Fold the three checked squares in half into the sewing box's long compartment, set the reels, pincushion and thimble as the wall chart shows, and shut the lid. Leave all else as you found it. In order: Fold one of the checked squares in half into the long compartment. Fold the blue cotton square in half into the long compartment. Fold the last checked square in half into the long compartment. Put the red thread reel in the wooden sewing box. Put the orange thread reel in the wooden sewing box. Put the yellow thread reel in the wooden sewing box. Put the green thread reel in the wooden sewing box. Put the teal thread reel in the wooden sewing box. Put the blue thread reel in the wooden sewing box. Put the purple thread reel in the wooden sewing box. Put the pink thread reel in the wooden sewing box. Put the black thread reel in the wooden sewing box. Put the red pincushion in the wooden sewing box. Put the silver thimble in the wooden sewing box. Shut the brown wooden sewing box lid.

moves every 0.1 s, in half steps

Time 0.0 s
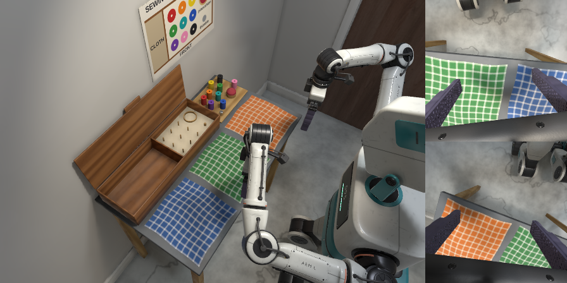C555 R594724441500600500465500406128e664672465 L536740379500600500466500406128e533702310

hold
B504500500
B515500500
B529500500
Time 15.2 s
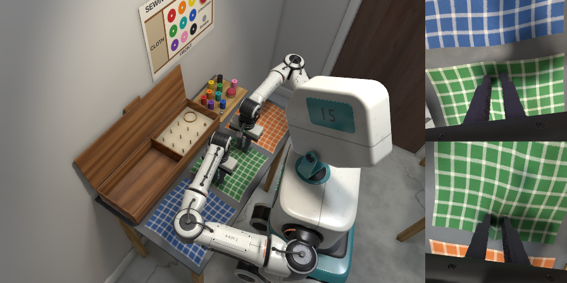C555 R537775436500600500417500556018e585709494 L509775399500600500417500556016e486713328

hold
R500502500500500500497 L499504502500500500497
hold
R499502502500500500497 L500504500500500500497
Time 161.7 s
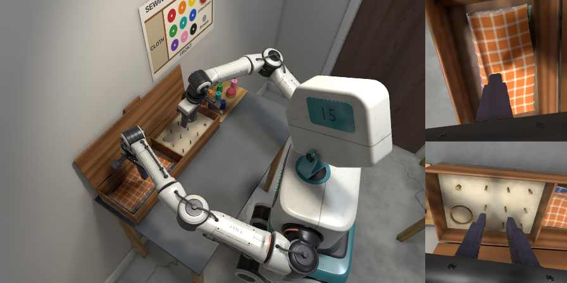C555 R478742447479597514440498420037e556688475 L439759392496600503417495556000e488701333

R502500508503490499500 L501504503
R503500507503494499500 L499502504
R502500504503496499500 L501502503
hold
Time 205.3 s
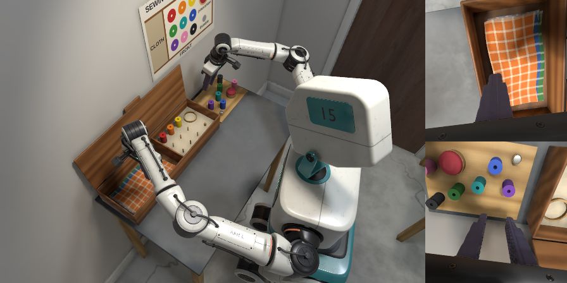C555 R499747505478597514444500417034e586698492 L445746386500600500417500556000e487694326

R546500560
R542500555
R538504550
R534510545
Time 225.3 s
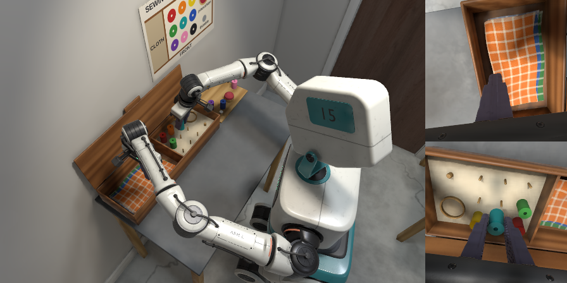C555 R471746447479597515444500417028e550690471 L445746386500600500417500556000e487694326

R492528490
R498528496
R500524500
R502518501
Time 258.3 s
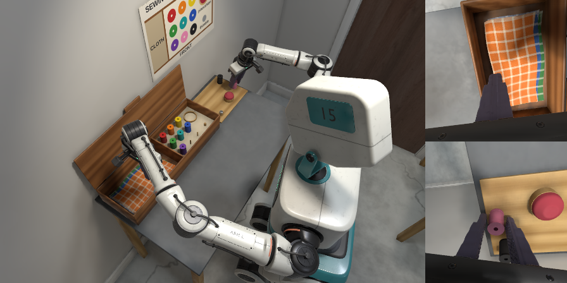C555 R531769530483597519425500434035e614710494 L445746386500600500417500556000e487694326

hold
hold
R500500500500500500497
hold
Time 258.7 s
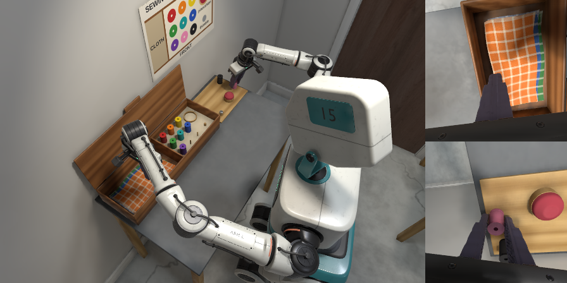C555 R531769530483597519425500434029e614710494 L445746386500600500417500556000e487694326

R500500500500500500497
hold
R500500500500500500497
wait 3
R500492500
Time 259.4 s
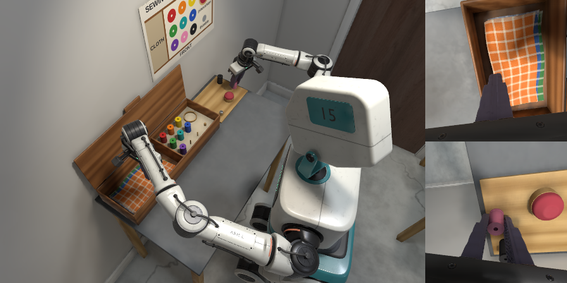C555 R531769530483597519425500434027e614710494 L445746386500600500417500556000e487694326

R500486500
R500476500
R500468500
R500460500
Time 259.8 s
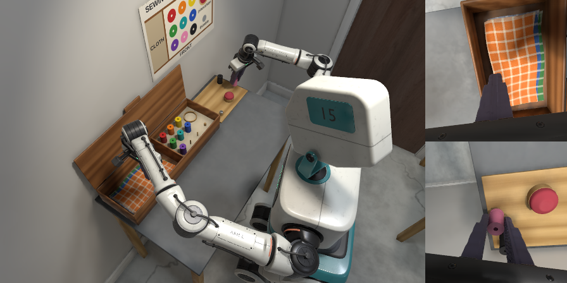C555 R531763530483597519425500434027e614710494 L445746386500600500417500556000e487694326

R498454499e494484498
R498444496
R496436492
R486442474
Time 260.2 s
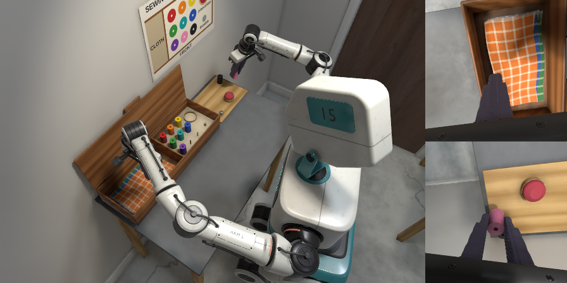C555 R530752529482597519425500434027e612706494 L445746386500600500417500556000e487694326

R474450453501496498500
R463468434501494498500
R458488420498494499500
R454500415498492499500
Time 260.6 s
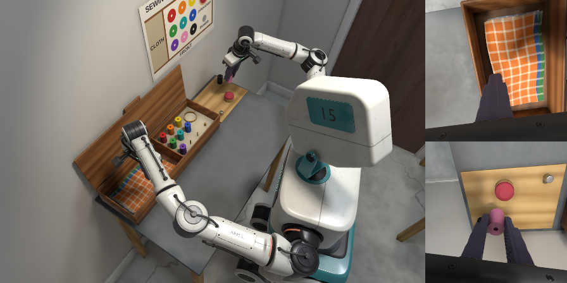C555 R521744513482597519428500431027e606703495 L445746386500600500417500556000e487694326

R453500412500492500500e465482498
R453500412500494500500e462478496
R452500414497494501500e456478494
R452500414497492501500
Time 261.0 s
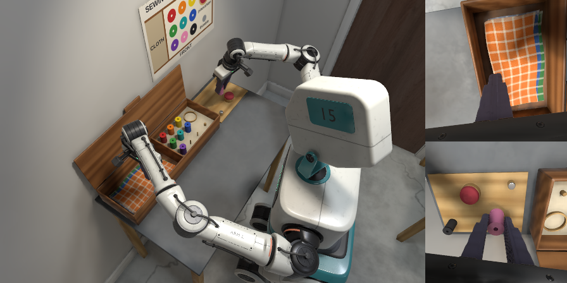C555 R511745494482597518432500427027e597698494 L445746386500600500417500556000e487694326

R453500412500492500500
R453500412500492500500
R452500414497492501500
R454500415497492501500
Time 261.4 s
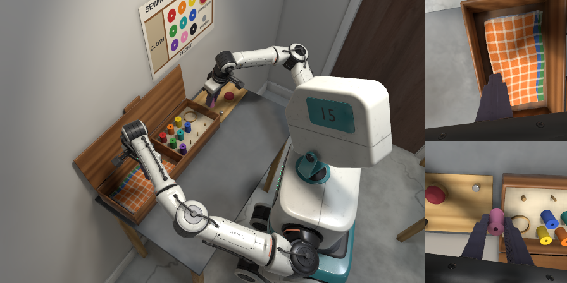C555 R500745474481597517436500423027e584694491 L445746386500600500417500556000e488694326

R456500419499494502500e444476476
R458500423499494502500
R460498427500494500500
R463500434500494500500
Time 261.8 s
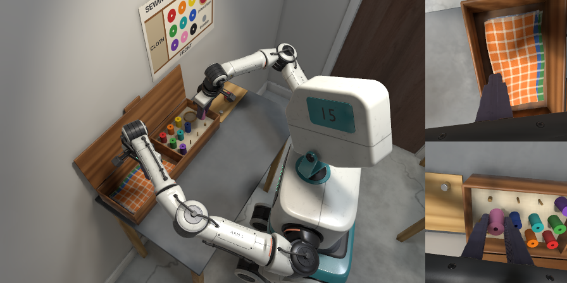C555 R492745459480597516439501421027e570690485 L445746386500600500417500556000e487694326

R465500437499494502500
R467500441499494502500
R470500445
R473502450500496500500
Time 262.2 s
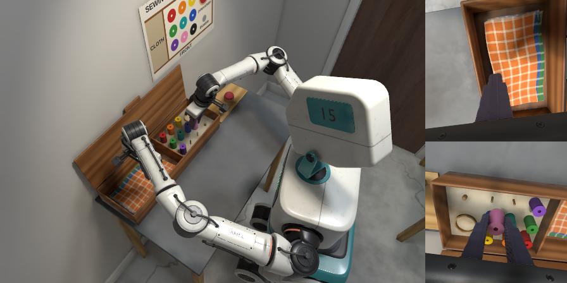C555 R484745445479597515442501418027e560688478 L445746386500600500417500556000e487694326

R477504455
R482514466499496502500
R486524474
R493528485
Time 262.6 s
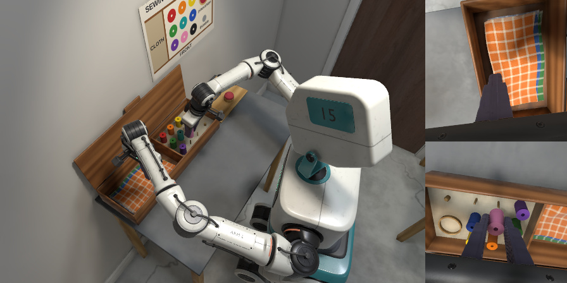C555 R480749438479597514444500417027e554689474 L445746386500600500417500556000e487694326

R496528495
R500526500e501504503
R500522500
R500514500
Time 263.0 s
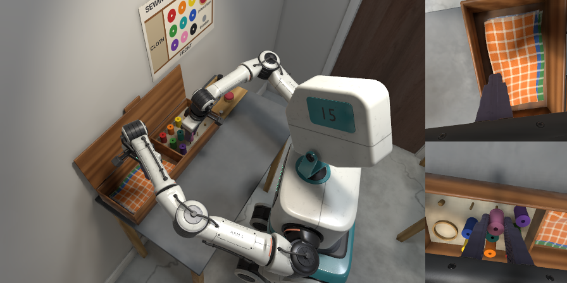C555 R480754437479597514444500417027e553690474 L445746386500600500417500556000e487694326

R499510502
hold
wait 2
R502502501
R502504501
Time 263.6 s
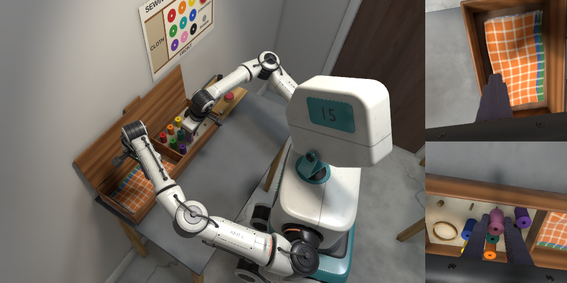C555 R480755438478597514444500417027e553691475 L445746386500600500417500556000e487694326

R500506500
R500506500
R501508498
R501508498
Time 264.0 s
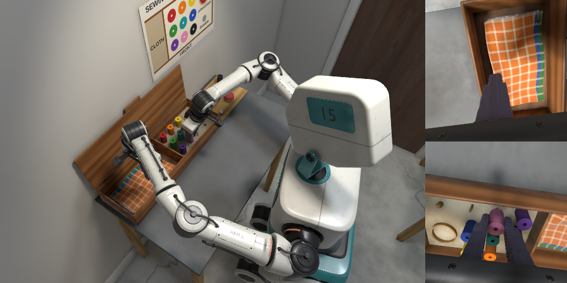C555 R480756438478597514444500417027e553692475 L445746386500600500417500556000e487694326

R500510500
R500510500
R500510500
R500510500
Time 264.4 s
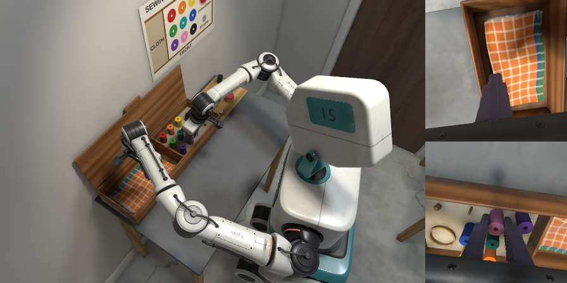C555 R480758437479597514444500417027e553693475 L445746386500600500417500556000e487694326

R500510500
R500508500
R500508500
R500506500
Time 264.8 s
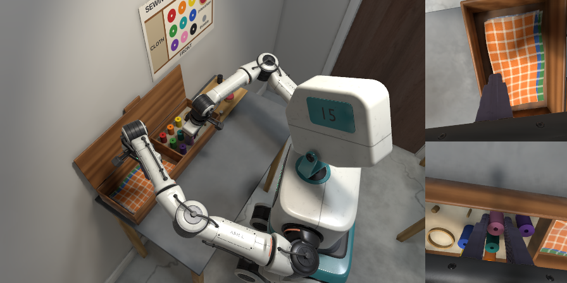C555 R480761437478597514444500417027e553693475 L445746386500600500417500556000e487694326

R500506500
R500504500
R500504500
hold
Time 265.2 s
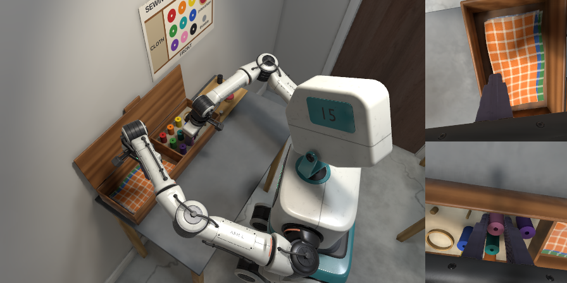C555 R480762438479597514444500417027e553694475 L445746386500600500417500556000e487694326

hold
hold
R500500500500500500508
hold
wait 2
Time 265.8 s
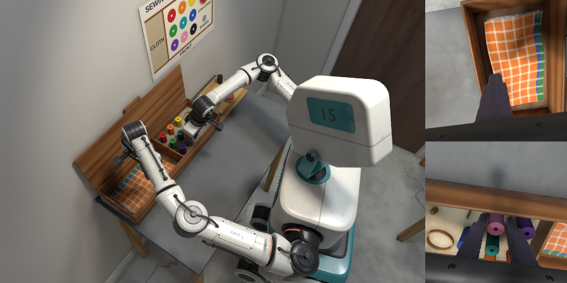C555 R480762438479597514444500417035e553694475 L445746386500600500417500556000e487694326

hold
hold
R500494500
R500486500
R500476500
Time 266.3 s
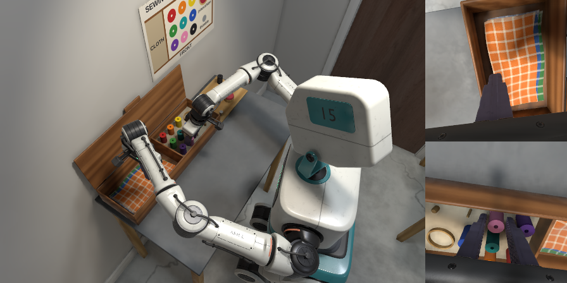C555 R480760438479597514444500417035e553693475 L445746386500600500417500556000e487694326

R500468500
R500458500
R501452506
R507456524500502500500
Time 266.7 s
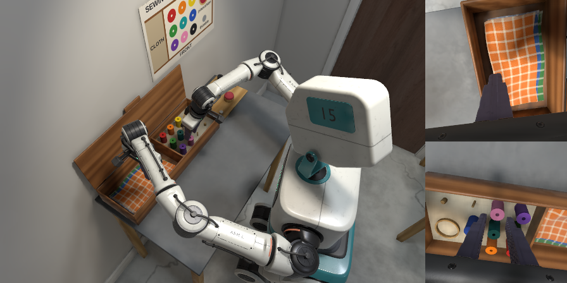C555 R480751438478597514444500417035e554690475 L445746386500600500417500556000e487694326

R514468546500504500500
R521482565500504500500
R525496580501506498500
R527500589500506500500e554504534
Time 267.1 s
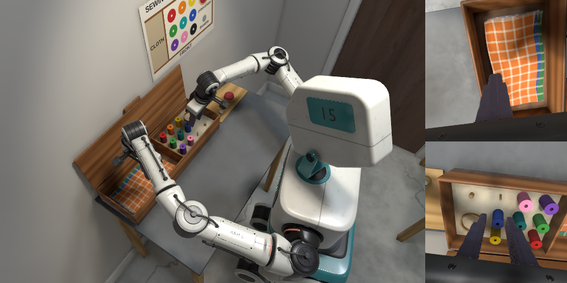C555 R485747454479597515441500419035e562690481 L445746386500600500417500556000e487694326

R530502591500506500500e555508533
R530500591500508500500e552514531
R530500591501508498500
R530500591501506498500
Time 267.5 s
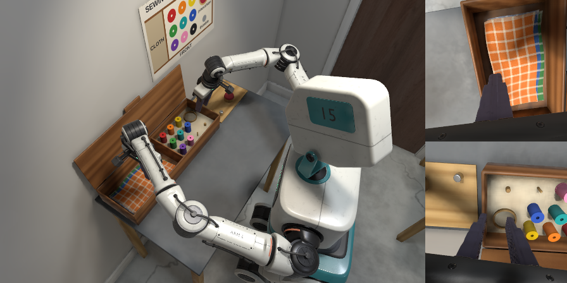C555 R492747474480597516437500422035e574693488 L445746386500600500417500556000e487694326

R529502592500508500500
R529502592500508500500
R530500591501506498500
R528498590503506499500
